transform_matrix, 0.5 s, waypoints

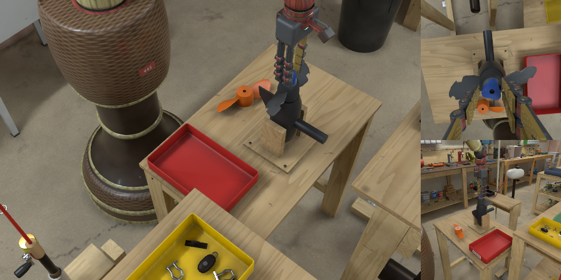R 634 150 294, 1 0 -100, 6 -100 0, 41. Camera 1144 -529 1162, -46 37 -81, 67 74 -4
matrix: 0.998 0.062 0.007 0.634 0.062 -0.998 0.000 0.150 0.007 0.001 -1.000 0.294; gripper: 0.041

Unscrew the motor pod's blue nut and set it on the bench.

matrix: 0.900 -0.435 0.003 0.635 -0.435 -0.900 0.004 0.149 0.001 -0.005 -1.000 0.294; gripper: 0.042
